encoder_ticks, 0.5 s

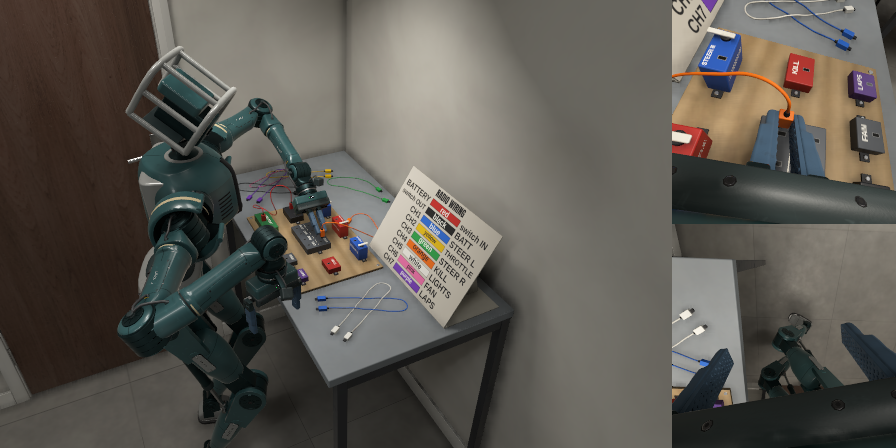R joints 113 102 -90 129 -78 111 -97, 259 -417 205, -1 1 -100, -81 -58 0, 110. L joints 90 63 -115 126 -95 18 -11, 396 97 74, 27 -74 -62, -93 -36 1, 13. Torso joints 394. Base. Camera 321 -1362 1109, 7 82 -57, 100 -9 -1
3339,3211,1029,3517,1160,3314,950,110,3073,2766,738,3482,964,2258,1919,13,394,0,0,2048

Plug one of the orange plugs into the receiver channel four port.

3339,3210,1029,3516,1159,3314,950,110,3044,2763,728,3471,951,2237,1900,0,394,0,0,2048
